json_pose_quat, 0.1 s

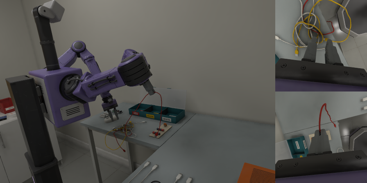R 418 -308 299, 28 -34 -90, -96 -13 -25, 2. L 356 4 91, 10 -22 -97, -86 48 -20, 24. Base. Camera -226 -1012 573, 59 76 -26, 76 -64 -12
{"right": {"position": [0.418, -0.308, 0.299], "rotation": [0.030, 0.719, -0.658, 0.222], "gripper": 0.002}, "left": {"position": [0.356, 0.004, 0.091], "rotation": [0.014, 0.497, -0.859, 0.122], "gripper": 0.024}, "base": [0.000, 0.000, 0.000]}

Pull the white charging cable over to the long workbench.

{"right": {"rotation": [0.031, 0.719, -0.659, 0.221], "gripper": 0.000}, "left": {"position": [0.369, 0.006, 0.091], "rotation": [0.063, 0.653, -0.744, 0.125]}}
